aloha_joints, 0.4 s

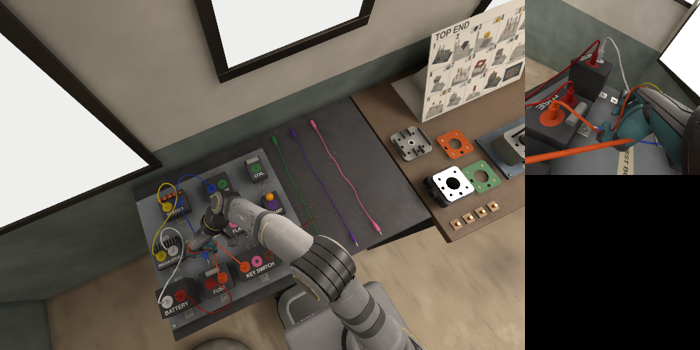R joints -14 51 9 80 -132 -56 96, 453 295 60, -34 13 -93, 18 98 7, 8, tips 18 25 90, 15 55 91, 6 36 62. Torso joints 584. Base. Camera 282 130 901, 35 -11 -93, -45 -89 -6
[-0.239, 0.884, 0.162, 1.393, -2.305, -0.975, 1.673, 0.10, 0.018, 0.025, 0.090, 0.015, 0.055, 0.091, 0.006, 0.036, 0.062, 0.584, 0.000, 0.000, 0.000]

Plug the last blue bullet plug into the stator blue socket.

[-0.326, 1.180, 0.105, 0.894, -2.464, -1.268, 1.755, 0.12, 0.011, 0.023, 0.091, 0.015, 0.054, 0.091, 0.006, 0.036, 0.062, 0.584, 0.000, 0.000, 0.000]
